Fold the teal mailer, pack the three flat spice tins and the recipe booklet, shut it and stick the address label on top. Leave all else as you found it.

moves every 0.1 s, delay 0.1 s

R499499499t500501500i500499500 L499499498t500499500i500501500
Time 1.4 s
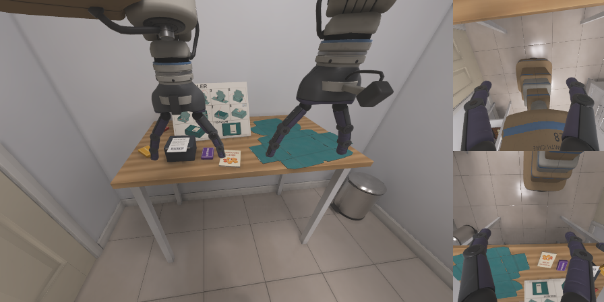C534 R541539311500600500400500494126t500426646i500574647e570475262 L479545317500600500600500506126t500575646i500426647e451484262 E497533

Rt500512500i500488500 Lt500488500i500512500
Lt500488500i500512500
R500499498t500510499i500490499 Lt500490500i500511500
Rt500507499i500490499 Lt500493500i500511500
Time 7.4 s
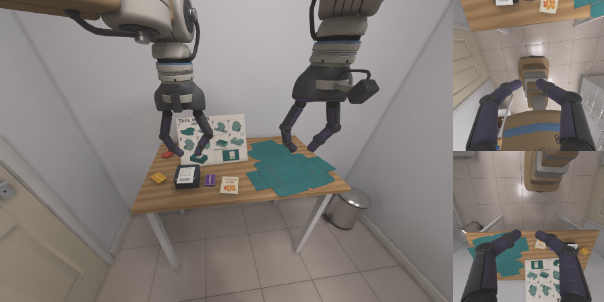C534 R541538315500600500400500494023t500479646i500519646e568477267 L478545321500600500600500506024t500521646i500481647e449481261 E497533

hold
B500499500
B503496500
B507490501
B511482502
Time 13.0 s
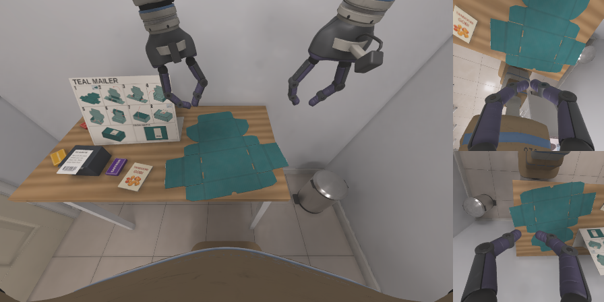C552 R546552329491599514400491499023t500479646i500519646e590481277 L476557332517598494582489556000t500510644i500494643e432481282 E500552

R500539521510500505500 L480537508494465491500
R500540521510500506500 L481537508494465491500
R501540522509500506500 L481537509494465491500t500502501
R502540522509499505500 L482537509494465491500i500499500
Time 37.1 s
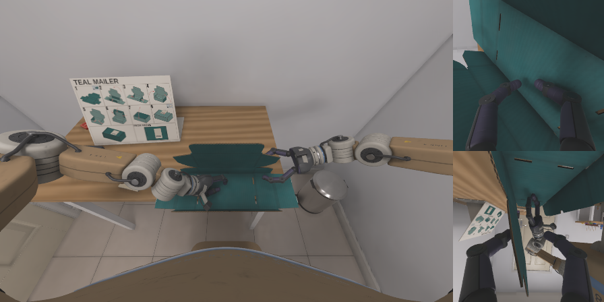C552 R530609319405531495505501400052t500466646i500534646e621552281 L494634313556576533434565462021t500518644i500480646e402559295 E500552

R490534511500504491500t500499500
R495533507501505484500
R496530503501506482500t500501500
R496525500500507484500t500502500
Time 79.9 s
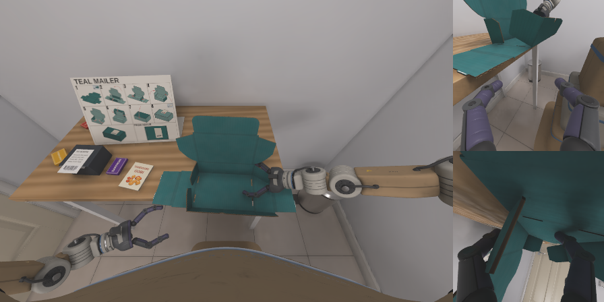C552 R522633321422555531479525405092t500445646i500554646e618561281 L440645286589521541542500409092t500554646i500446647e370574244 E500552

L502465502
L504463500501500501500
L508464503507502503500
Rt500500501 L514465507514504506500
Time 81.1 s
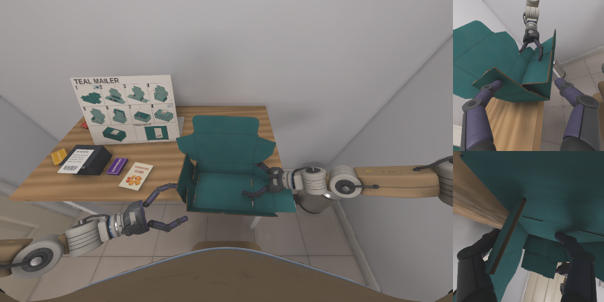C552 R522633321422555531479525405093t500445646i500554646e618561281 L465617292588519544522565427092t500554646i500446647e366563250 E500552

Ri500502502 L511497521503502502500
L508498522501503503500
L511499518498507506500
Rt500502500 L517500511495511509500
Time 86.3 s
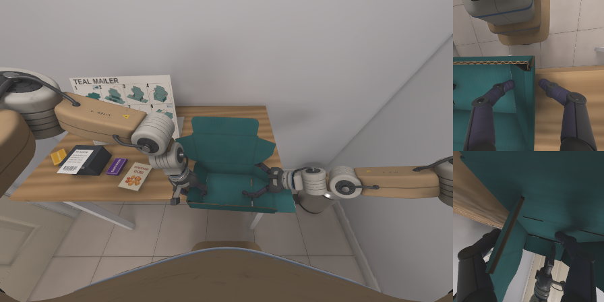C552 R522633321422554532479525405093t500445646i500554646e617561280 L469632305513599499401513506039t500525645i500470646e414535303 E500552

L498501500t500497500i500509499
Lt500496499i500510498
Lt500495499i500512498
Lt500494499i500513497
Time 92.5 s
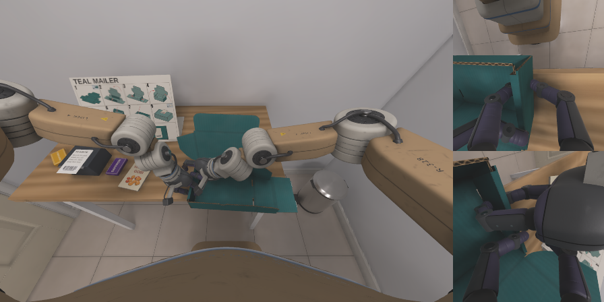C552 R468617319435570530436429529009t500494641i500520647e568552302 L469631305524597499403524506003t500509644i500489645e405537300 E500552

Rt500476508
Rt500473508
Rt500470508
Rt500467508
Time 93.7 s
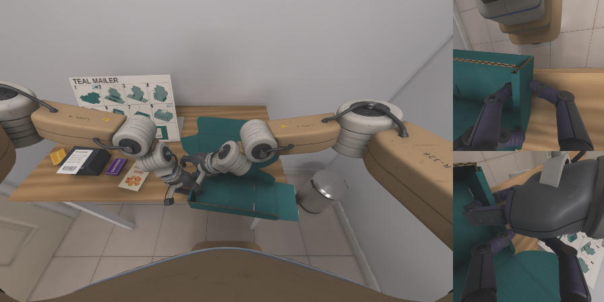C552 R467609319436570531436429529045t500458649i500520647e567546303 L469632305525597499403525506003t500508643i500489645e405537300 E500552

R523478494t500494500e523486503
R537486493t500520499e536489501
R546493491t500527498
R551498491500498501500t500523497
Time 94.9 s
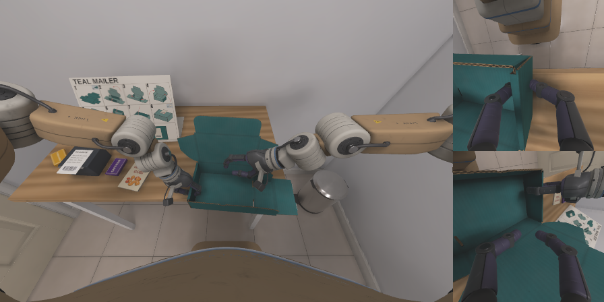C552 R505605315431569522434428521024t500479646i500520647e607543294 L469632305524597499403524506002t500508643i500489645e405537300 E500552

hold
R501499499 L500498498
L500498497
hold
R500499499
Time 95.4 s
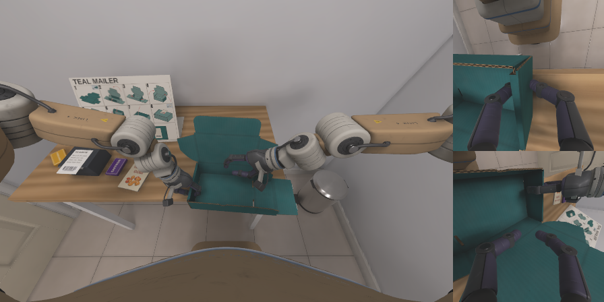C552 R505605315431569522434428521024t500479646i500520647e607543294 L468632304524597499403524506002t500508643i500489645e404537300 E500552

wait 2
R511500498500497500500 Lt500484492i500524487
R524501497500495500500 Lt500499499i500503499
R537501496500493501500 Lt500502500i500498500
R544502496500491501500 Lt500504500i500497500
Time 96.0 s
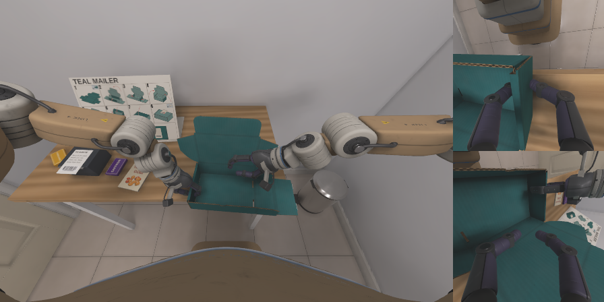C552 R511605314430569519433428518024t500479646i500520647e615542288 L469632304524597499403524506006t500510644i500487646e405537300 E500552

R547504497500490501500 Lt500506500i500495500
R546506499500491501500 Lt500508501i500494500
R544510502500492500500 L500498499
R542514504500494500500e514496483 L500496499t500504502
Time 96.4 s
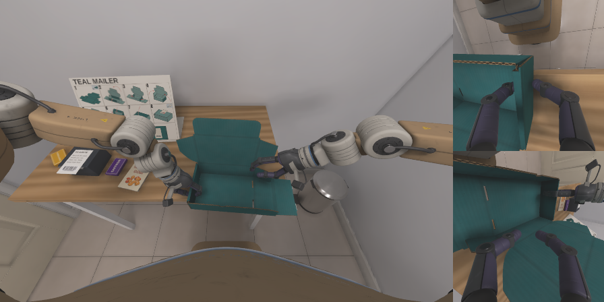C552 R531608314427568510433426509024t500479646i500520647e627542276 L468632304524597499403524506019t500517645i500482646e404537300 E500552

R540519507500496500500 L500489499t500502501i500499501
R538522510500497500500 L499480499
R536525512 L498466499
R533525512 L498456500e495467497
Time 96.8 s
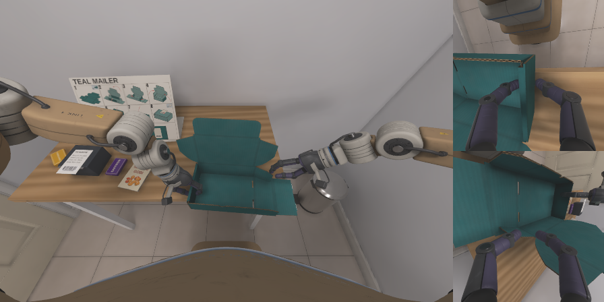C552 R548616317426567505433426505024t500479646i500520647e630543272 L468625304524597499403524506023t500520646i500480647e403532299 E500552

R529523511 L502457501500500497500
R524519509 L509465504499501494500
R513511504 L526482508499501492500
R504503502 L543497511499501491500
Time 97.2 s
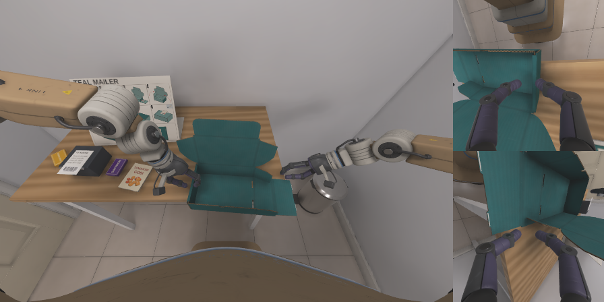C552 R560627322426567505433426505024t500479646i500520647e629546273 L471610306530596499405530506023t500520646i500480647e402524299 E500552

L547517512499501492500
L542531513499501493500
L531541510500501495500e528533508
L520545506e523532504
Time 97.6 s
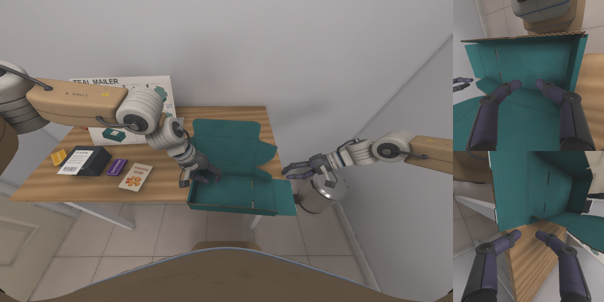C552 R560627322426567505433426505024t500479646i500520647e628546273 L491619311539592496408540507023t500520646i500480647e414536303 E500552

L512540502e516527501
L507531500
L500523500
L495517500
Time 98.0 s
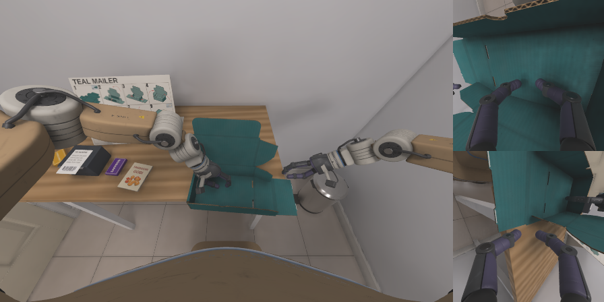C552 R560626322426567506433426505024t500479646i500520647e629545272 L496634313540591496409540507023t500520646i500480647e420544303 E500552

L494511499
R499499499 Lt500508504
Lt500512506
Lt500514507
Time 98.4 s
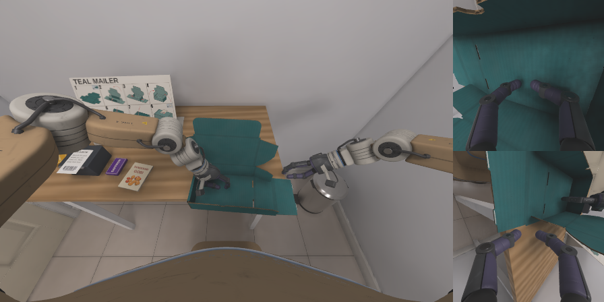C552 R560626322426567505433426505024t500479646i500520647e629546273 L494636313540591497409540507014t500511642i500480647e420545303 E500552

Lt500516507
Lt500518507
Lt500520507
Lt500521507
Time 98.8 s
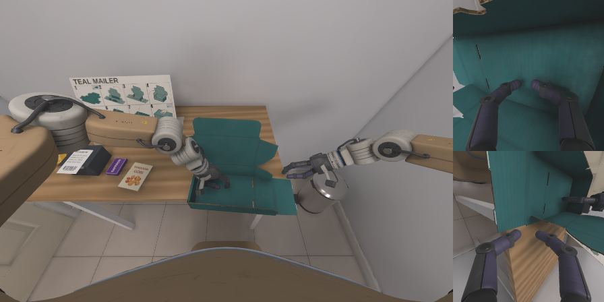C552 R560626322426567505433426505024t500479646i500520647e629546273 L495635314540591497409540507016t500512643i500480647e420545303 E500552

Lt500523507
R498498500 Lt500524507
Lt500525506
Lt500526506
Lt500527506
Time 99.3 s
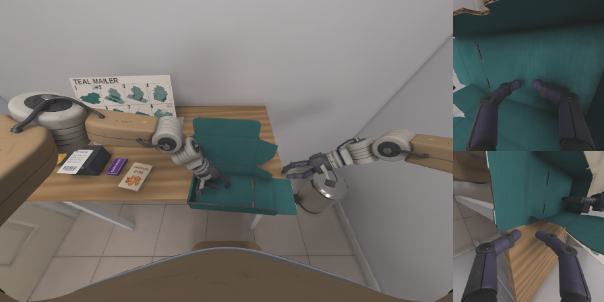C552 R560626323426567505433426505024t500479646i500520647e629546274 L495635314541591497409541507018t500515644i500480647e420545304 E500552

Lt500528506
R500500503t500506500i500494500
R500502509 Lt500528506
R500504516t500506500i500494500
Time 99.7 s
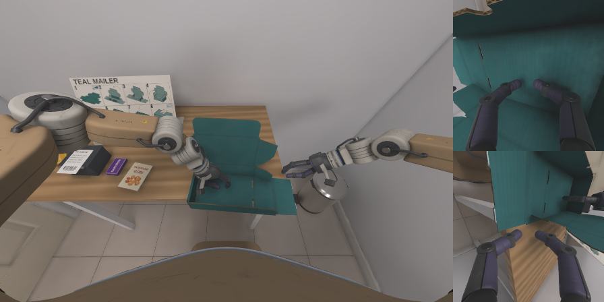C552 R560627325426567505433426505016t500484646i500516647e627546275 L495635314541591497409541507019t500516644i500480647e419545304 E500552

R501506521t500504499i500494498 Lt500528506
R495507522t500510496i500486494 Lt500529506
R483506520t500501500i500499500
R474505512t500498501i500504502
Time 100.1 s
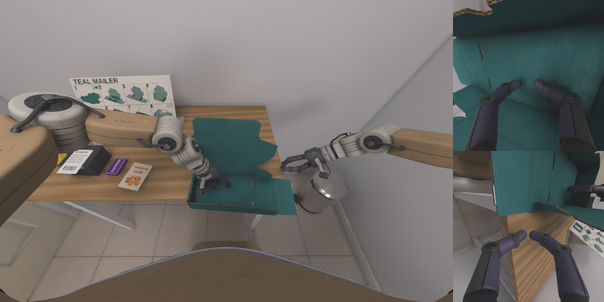C552 R558630334426567505433426505000t500491644i500507644e620549282 L495635314541591497409541507020t500516644i500480647e419544304 E500552

R473504499t500496502 Lt500530505
R478503488i500503501
R487501483
R493500481
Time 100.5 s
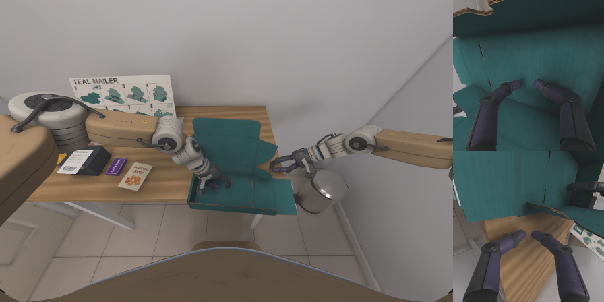C552 R549632331426568505433426505008t500487646i500512647e619551283 L495635314541591497409541507021t500517644i500480647e420544304 E500552

R495499479e510497490
R493498478
R490498477
R485499477500500500500
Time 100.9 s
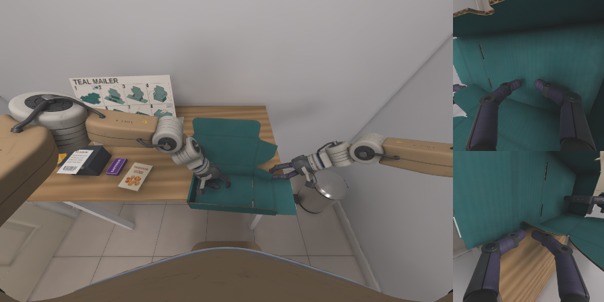C552 R546632322427568506433426505009t500487646i500512647e623551279 L495635314541591497409541507021t500517644i500480647e419545304 E500552

R479498479
R473497482500502500500
R469496484500505500500
R465495489500508500500
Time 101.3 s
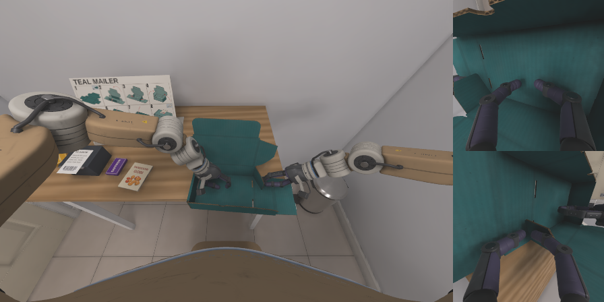C552 R536632314427568508433426507008t500487646i500512646e623553278 L495635314541591497409541507021t500517644i500480647e419545304 E500552

R460497496500510500500 Lt500529506
R460499507500511500500e480511516
R462500518500511500500
R473500519501509500500
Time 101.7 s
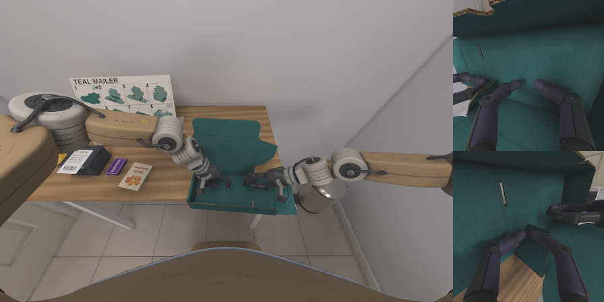C552 R520631317429568519435426517008t500487646i500512646e615558284 L495635314541591497409541507021t500517644i500480647e420544304 E500552

R487499510i500502501
R497499502
hold
R510498493500498500500i500502500
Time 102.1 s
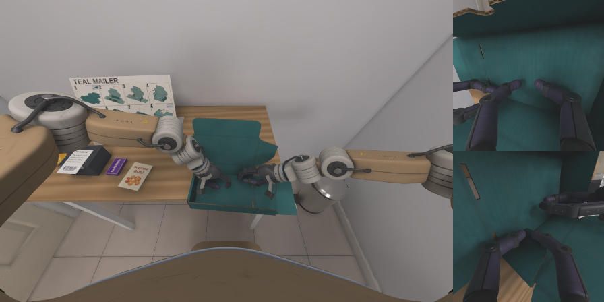C552 R517631320430567522435426519009t500487646i500512647e613559285 L495635314541591497409541507021t500517644i500480647e420544304 E500552

R529495481500493500500
R543495472500489500500
R547497469500488500500 Lt500530506
R546499468500489500500i500499500
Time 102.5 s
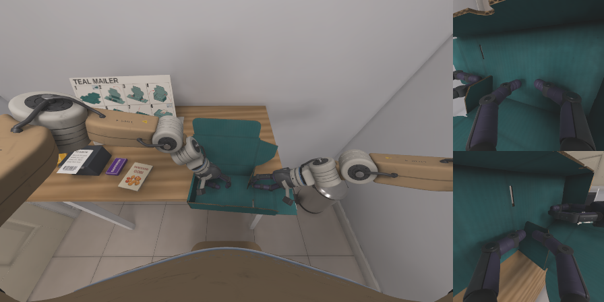C552 R533630310427567514433426511010t500487646i500514647e625554275 L495635314541591497409541507021t500518644i500480647e420544304 E500552

R545500465499490500500e526483470
R543500468499493500500
R542500476 Lt500529505
R534500477
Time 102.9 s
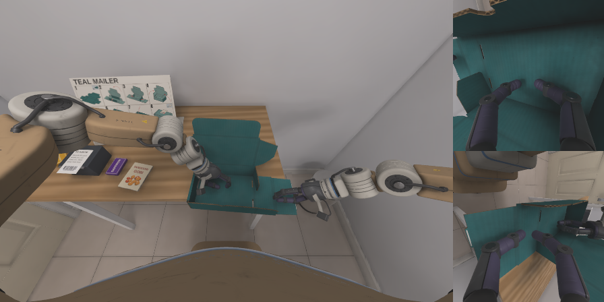C552 R551630298426567506433426505009t500487646i500513647e635548262 L495635314541591497409541507021t500518644i500480647e419544304 E500552

R523499466
R509499458
R497500457
R486501466
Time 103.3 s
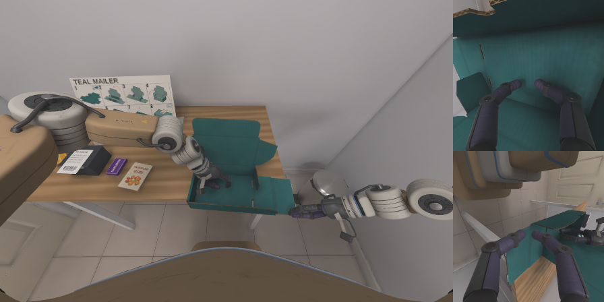C552 R557631282426567506433426505009t500487646i500513647e640545250 L495635314541591497409541507021t500518644i500480647e419545304 E500552

R477501480
R473501496
R474501509
R481501516 Lt500528506
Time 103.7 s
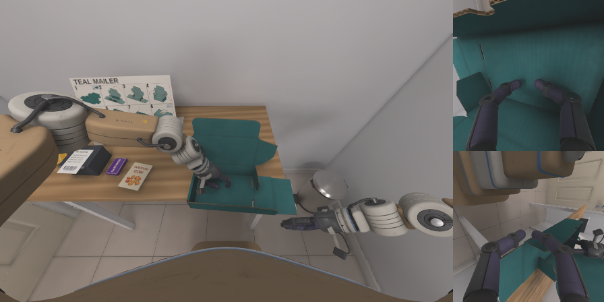C552 R547632279426567506433426505009t500487646i500513647e638549254 L495635314541591497409541507021t500518644i500480647e419545304 E500552

R490500519e492503519
R496499519
R499499521 Lt500529505
R497499521
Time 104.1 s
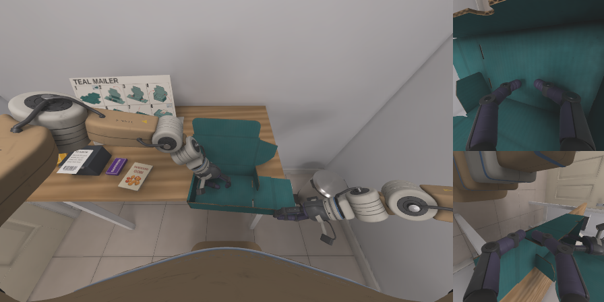C552 R545632287426567506433426505009t500487646i500513647e635550261 L495635314541591497409541507021t500517644i500480647e419544304 E500552

R493498523
R488499523
R482499522
R476498520
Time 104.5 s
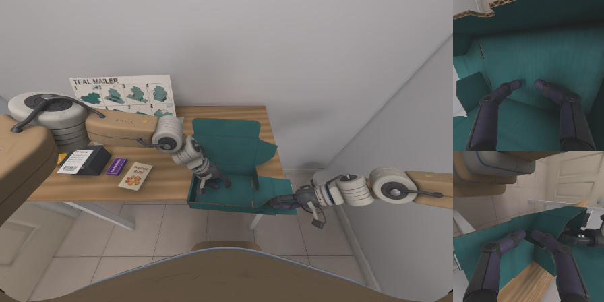C552 R540632297426567506433426505008t500487646i500512647e630552268 L495635314541591497409541507021t500517644i500480647e419544304 E500552

R472496518
R466496514
R462497507e477507524
R460499496e477509521
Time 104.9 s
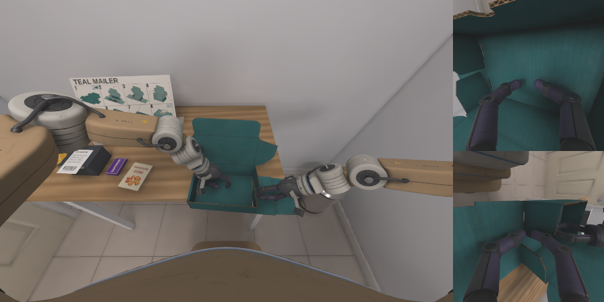C552 R527631303426567505433426505008t500487646i500512646e622555278 L495635314541591497409541507021t500517644i500480647e419545304 E500552

R461500484e480512515
R470500480
R485499488
Ri500502500
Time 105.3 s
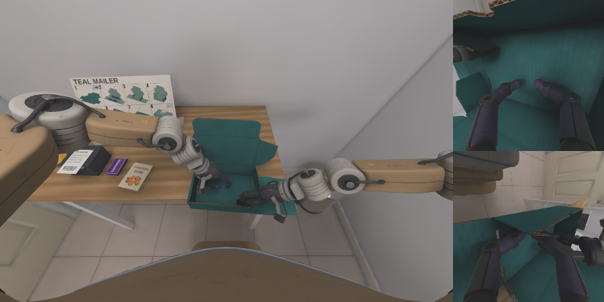C552 R515631297426568506433426505008t500487646i500512646e616559283 L495635314541591497409541507021t500517644i500480647e420545304 E500552

hold
hold
R509495502t500488500i500514500
R521491505t500476500i500529499
